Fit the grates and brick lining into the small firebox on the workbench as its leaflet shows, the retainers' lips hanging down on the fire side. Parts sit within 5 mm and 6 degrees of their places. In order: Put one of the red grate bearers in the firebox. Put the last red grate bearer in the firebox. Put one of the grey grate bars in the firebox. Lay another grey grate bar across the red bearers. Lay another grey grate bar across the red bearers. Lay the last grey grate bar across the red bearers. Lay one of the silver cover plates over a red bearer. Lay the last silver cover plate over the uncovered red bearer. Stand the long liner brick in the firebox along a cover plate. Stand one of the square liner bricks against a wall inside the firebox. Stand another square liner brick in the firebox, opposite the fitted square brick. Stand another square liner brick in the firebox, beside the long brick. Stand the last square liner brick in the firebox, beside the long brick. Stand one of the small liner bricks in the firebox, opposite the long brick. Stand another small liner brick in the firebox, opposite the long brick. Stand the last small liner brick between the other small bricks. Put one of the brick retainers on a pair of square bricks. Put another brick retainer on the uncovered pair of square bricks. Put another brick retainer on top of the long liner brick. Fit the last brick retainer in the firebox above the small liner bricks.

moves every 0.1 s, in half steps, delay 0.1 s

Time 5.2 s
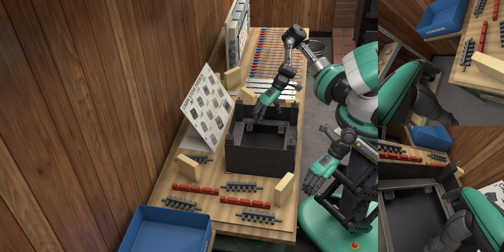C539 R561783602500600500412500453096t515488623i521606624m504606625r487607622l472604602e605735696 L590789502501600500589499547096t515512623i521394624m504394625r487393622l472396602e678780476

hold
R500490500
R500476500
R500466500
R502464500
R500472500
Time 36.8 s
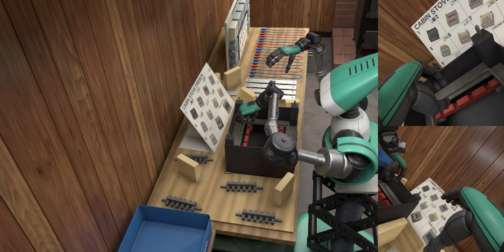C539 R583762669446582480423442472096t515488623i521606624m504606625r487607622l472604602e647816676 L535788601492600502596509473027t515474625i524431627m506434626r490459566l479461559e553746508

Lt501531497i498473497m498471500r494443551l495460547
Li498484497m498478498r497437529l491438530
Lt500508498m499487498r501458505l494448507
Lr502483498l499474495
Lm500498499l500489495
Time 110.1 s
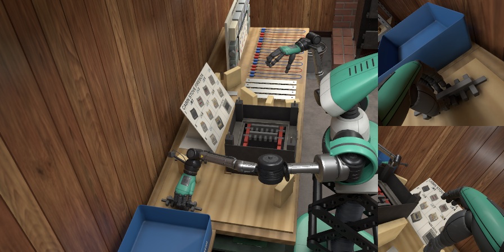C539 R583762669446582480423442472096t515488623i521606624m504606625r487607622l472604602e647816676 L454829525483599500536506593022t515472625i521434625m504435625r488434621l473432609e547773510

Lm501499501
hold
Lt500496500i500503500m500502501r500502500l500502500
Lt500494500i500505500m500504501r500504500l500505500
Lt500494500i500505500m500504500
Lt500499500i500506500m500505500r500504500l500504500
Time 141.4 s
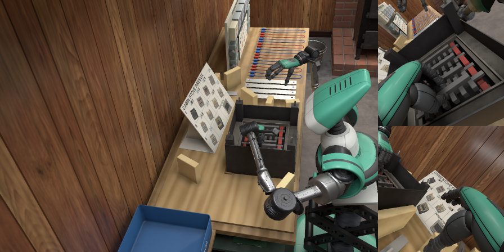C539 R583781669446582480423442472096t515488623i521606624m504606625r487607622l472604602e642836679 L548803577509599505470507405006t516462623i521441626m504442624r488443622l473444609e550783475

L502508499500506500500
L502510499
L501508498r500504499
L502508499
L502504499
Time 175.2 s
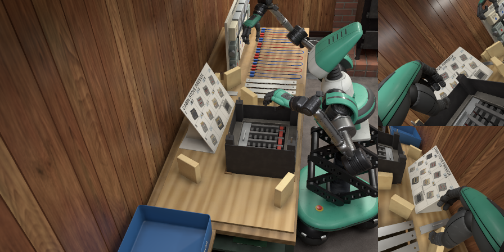C539 R557754731498598482419488442055t515512624i524582625m506582625r490540566l479539560e626774774 L563762594462582544553558438022t515472624i520434625m504434625r487434622l473432609e640802538

R487498456512500491500
R490498463511500493500e485472475
R492496471509502496500e491474480 Le501500502
R496496476507502496500
R496502485505502497500
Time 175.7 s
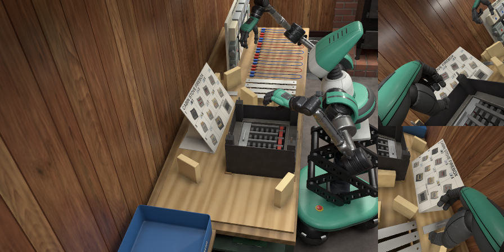C539 R555754722505600492418499442055t515512624i524582625m506582625r490540566l479539560e622767767 L563762594462582544553558438022t515472624i520434625m504434625r487434622l473432609e641802537

R498498492
hold
hold
hold
R500500500
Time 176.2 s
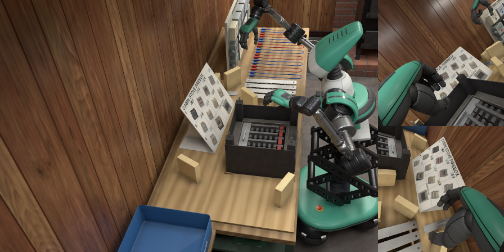C539 R555754721505600493418500443055t515512624i524582625m506582625r490540566l479539560e621767766 L563762594462582544553558438022t515472624i520434625m504434625r487434622l473432609e640802537

hold
hold
R499500498
R499500496
hold
hold
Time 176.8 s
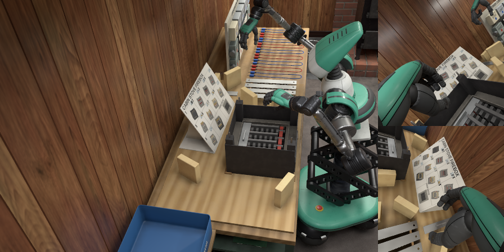C539 R554754721505600493418500443055t515512624i524582625m506582625r490540566l479539560e621767766 L563762594462582544553558438022t515472624i520434625m504434625r487434622l473432609e640802538

hold
R518502512497500505500e521508524
R537502523495502512500e547512548
R558502539492504517500e579514566
R570504548491504521500e599522571
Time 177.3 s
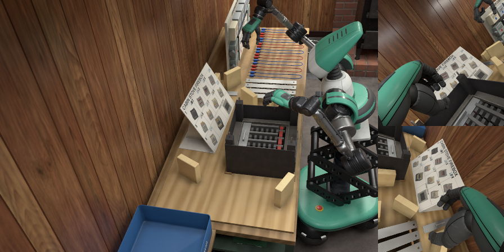C539 R559755724499600490418494443055t515512624i524582625m506582625r490540566l479539560e626768771 L563762594462582544553558438022t515472624i520434625m504434625r487434622l473432609e640802537

R582506555488504524500e622530572
R587508558486504526500e632542563
R592508559486504526500
R592510561486504526500
R592506561486504526500
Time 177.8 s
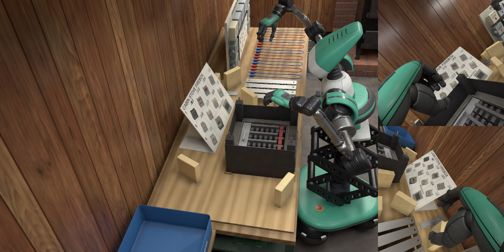C539 R580757738476595480420469449055t515512624i524582625m506582625r490540566l479539560e657778788 L563762594462582544553558438022t515472624i520434625m504434625r487434622l473432609e640802538

R590508561486506526500
R585508557488504526500
R575508551491504521500
R560506538494502516500
R542504528495502512500
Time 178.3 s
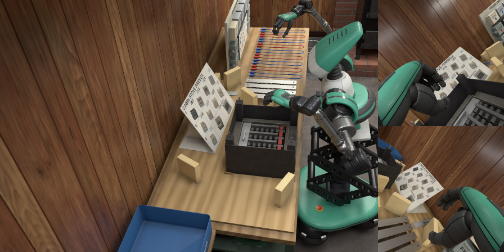C539 R601759752454584472427447457055t515512624i524582625m506582625r490540566l479539560e688795788 L563761594462582544553558438022t515472624i520434625m504434625r487434622l473432609e640802538

R522502515
R505500505499500502500
R500500500
hold
hold
hold
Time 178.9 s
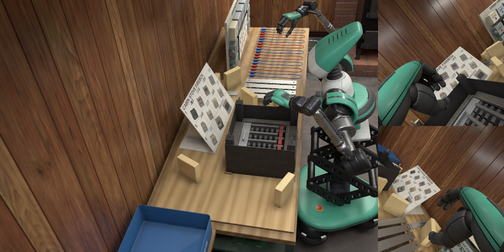C539 R605759754450582471430442458055t515512624i524582625m506582625r490540566l479539560e695800786 L563762594462582544553558438022t515472624i520434625m504434625r487434622l473432609e640802537

hold
R499500502
hold
R501500502
R501500504e491506504 Le499500498
Re488508503
R499498504499500498500
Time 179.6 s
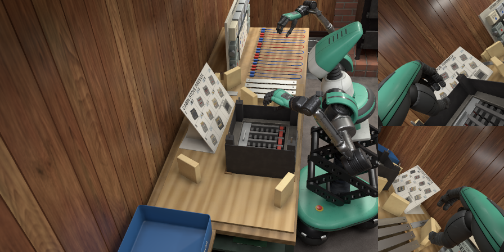C539 R605759755450582471430442458055t515512624i524582625m506582625r490540566l479539560e695800786 L563762594462582544553558438022t515472624i520434625m504434625r487434622l473432609e640802538

Re490506503
R499498504e486508504 Le499500498
R500498506e486510504
Re488506503
R497500505501502498500e488504503
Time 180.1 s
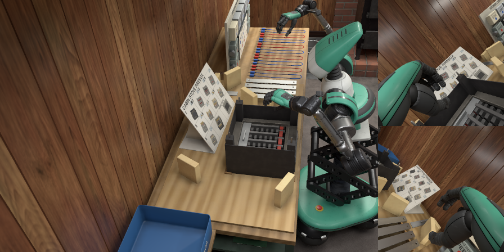C539 R605759756451582471430443458055t515512624i524582625m506582625r490540566l479539560e692802787 L563762594462582544553558438022t515472624i520434625m504434625r487434622l473432609e640802538

R497498505e485506504
R497496503e485506504
R497496503502500499500e483502505
R497496505503502497500e483500505
R497496505e483500505
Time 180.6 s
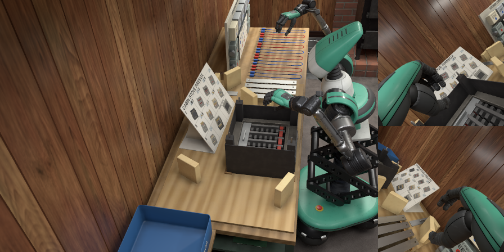C539 R604759758452583472428444458055t515512624i524582625m506582625r490540566l479539560e687803788 L563762594462582544553558438022t515472624i520434625m504434625r487434622l473432609e640802538

R497494505501502498500e483500505
R495496505501502498500e485500504
R493496506499502498500e485502504
R492494508495504497500e478500504
R490496509493504496500e476504504
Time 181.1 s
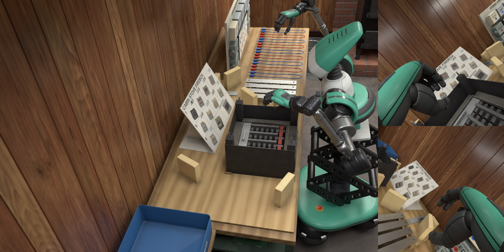C539 R603758759453584474427446459055t515512624i524582625m506582625r490540566l479539560e683802789 L563762594462582544553558438022t515472624i520434625m504434625r487434622l473432609e640802538

R487494507489502499500e480508503
R483498506487500497500e478510504
R478494504487500497500e472506503
R477494500487500497500e466506503
R476494496486498495500e466504503
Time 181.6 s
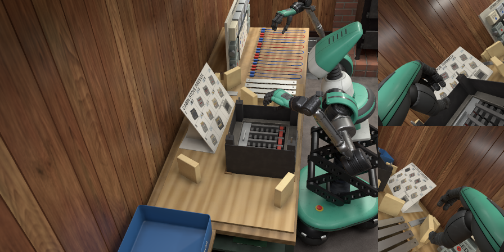C539 R598756760455582465424445466055t515512624i524582625m506582625r490540566l479539560e675804790 L563761594462582544553558438022t515472624i520434625m504434625r487434622l473432609e640802537

R473494492488496495500e466500503
R470492487490496494500e466496503
R466494482492496494500e461494502
R460498475494496493500e459494500
R455502470496494491500e456490499
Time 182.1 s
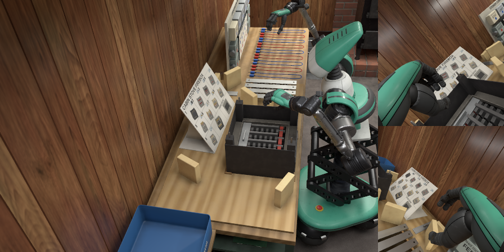C539 R590755757462581456422446468055t515512624i524582625m506582625r490540566l479539560e666802791 L563762594462582544553558438022t515472624i520434625m504434625r487434622l473432609e640802538

R451508463497490490500e448490497
R445514456499488490500e447486495
R443520449503488489500e451482494
R446522444507488488500e452476492
R450522443510490489500e454474489
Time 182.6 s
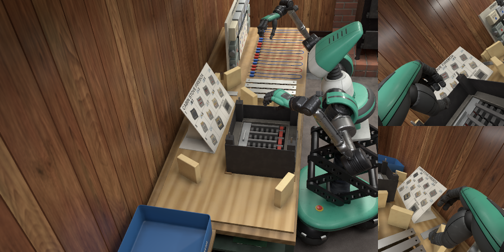C539 R578758747473584453420453461055t515512624i524582625m506582625r490540566l479539560e654799790 L563762594462582544553558438022t515472624i520434625m504434625r487434622l473432609e640802538

R452522442512490489500e458468488
R456524443514492490500e462466487
R461524446516492490500e465464486
R465522451518494491500e469462485
R470524456518496491500e471462485
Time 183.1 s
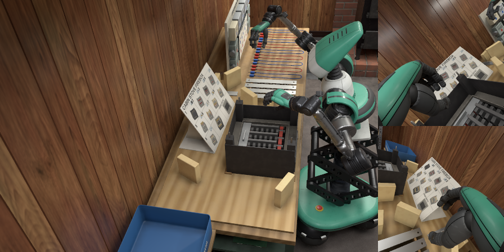C539 R567764732487592462420468449055t515512624i524582625m506582625r490540566l479539560e643791786 L563762594462582544553558438022t515472624i520434625m504434625r487434622l473432609e640802537

R473524459519498493500e478462485
R474522465519500493500e479464485
R478518471519500493500e484460486
R482520478517500495500e487466483
R483516484517502495500e492466486
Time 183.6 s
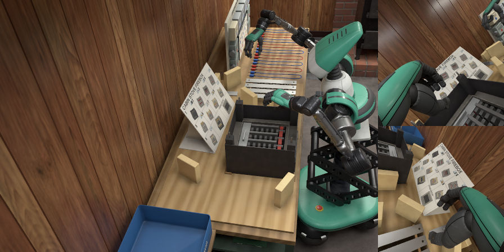C539 R560771723496598479419484443055t515512624i524582625m506582625r490540566l479539560e636781782 L563762594462582544553558438022t515472624i520434625m504434625r487434622l473432609e640802538

R484516488515504496500e495468487
R487512491514504496500e495470487
R490510494514502498500e497478490
R491510496512502499500e497480490
R491508498510502499500e497480490
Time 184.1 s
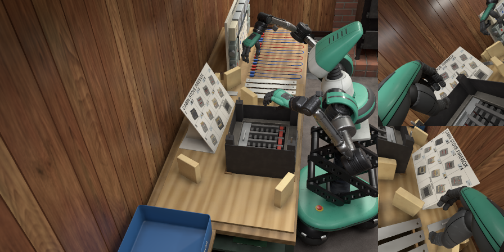C539 R556775720499600493418495443055t515512624i524582625m506582625r490540566l479539560e634773779 L563762594462582544553558438022t515472624i520434625m504434625r487434622l473432609e640802538

R494506500508502498500e498484492
R498502501506502498500e498488494
R500502500e499496498
R500502500502500499500e502498499
hold
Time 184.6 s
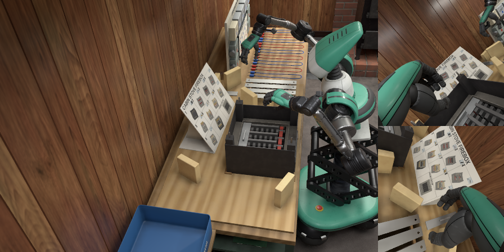C539 R555777720500600499417500445055t515512624i524582625m506582625r490540566l479539560e634769777 L563762594462582544553558438022t515472624i520434625m504434625r487434622l473432609e640802537

hold
hold
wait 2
R501498502
R502498506
hold
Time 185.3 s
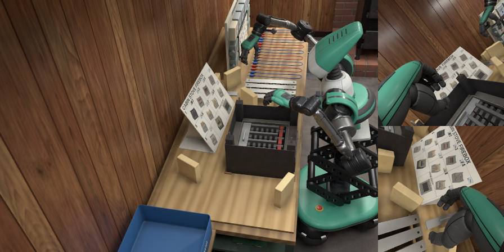C539 R554777720500600500417500445055t515512624i524582625m506582625r490540566l479539560e634769777 L563762594462582544553558438022t515472624i520434625m504434625r487434622l473432609e640802538

hold
hold
R485506504
R465514507
R445524512498500499500
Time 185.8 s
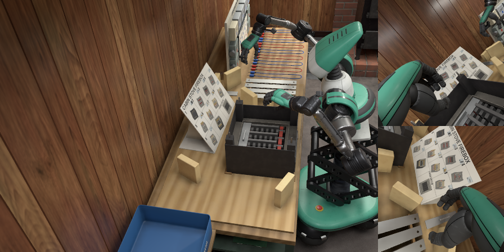C539 R554777721500600500417500445055t515512624i524582625m506582625r490540566l479539560e634769777 L563762594462582544553558438022t515472624i520434625m504434625r487434622l473432609e640802538

R432528516
R422534518498498499500
R416536518496498499500
R412538519496498499500e448510460
R410538519498500499500e446508450
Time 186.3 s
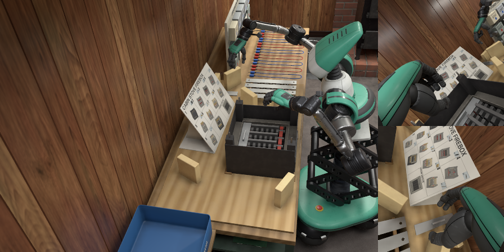C539 R535785725502600497417500443055t515512624i524582625m506582625r490540566l479539560e623772770 L563762594462582544553558438022t515472624i520434625m504434625r487434622l473432609e640802538

R412542519498500499500e441510441
R414546518
R420556519498498501500
R432566516498498501500
R455572512
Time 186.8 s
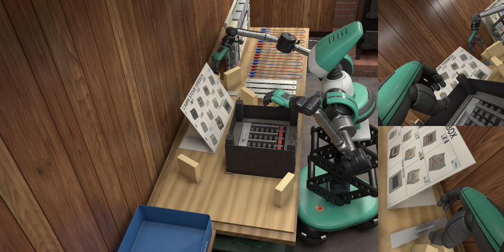C539 R513796730505600494418500442055t515512624i524582625m506582625r490540566l479539560e607776753 L563762594462582544553558438022t515472624i520434625m504434625r487434622l473432609e640802537

R477572506
R491560504
R499544502
R500524500500500500500
hold
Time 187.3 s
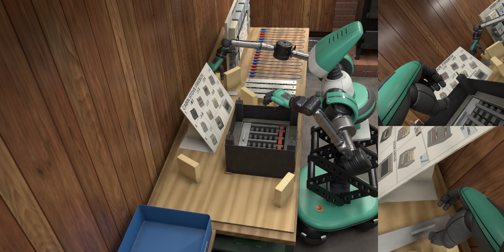C539 R506814731504600493418500442055t515512624i524582625m506582625r490540566l479539560e603784751 L563762594462582544553558438022t515472624i520434625m504434625r487434622l473432609e640802537

hold
hold
R502514499
R503530497500498500500
R503544497
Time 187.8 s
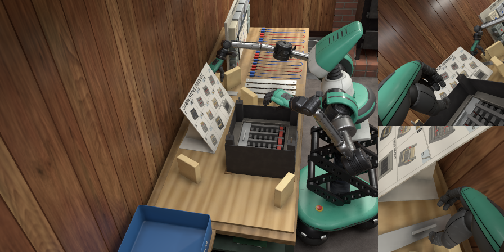C539 R506815731505600493418500442055t515512624i524582625m506582625r490540566l479539560e603785751 L563762594462582544553558438022t515472624i520434625m504434625r487434622l473432609e640802537

R503550497498496501500e506518517
R503550497
R504540499
R504532499
R502524499500498500500
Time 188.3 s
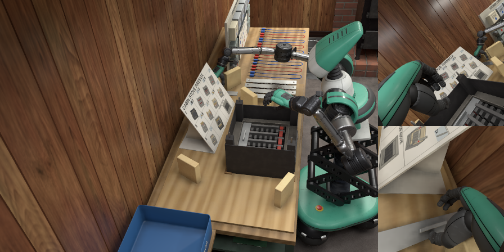C539 R507827730505600493420500440055t515512624i524582625m506582625r490540566l479539560e605790755 L563762594462582544553558438022t515472624i520434625m504434625r487434622l473432609e640802537

R500516500
R499508498
R499502496
R497500490
R495500483
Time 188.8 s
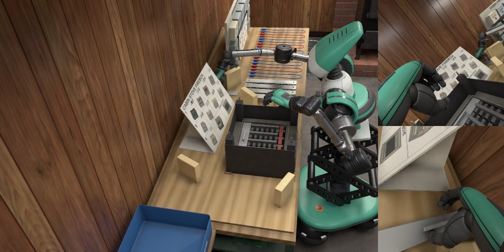C539 R507831730505600493420500439055t515512624i524582625m506582625r490540566l479539560e605792755 L563762594462582544553558438022t515472624i520434625m504434625r487434622l473432609e640802537

R494500477
R495500472
R494498470t503504500
R493498475
R495498481t504505500
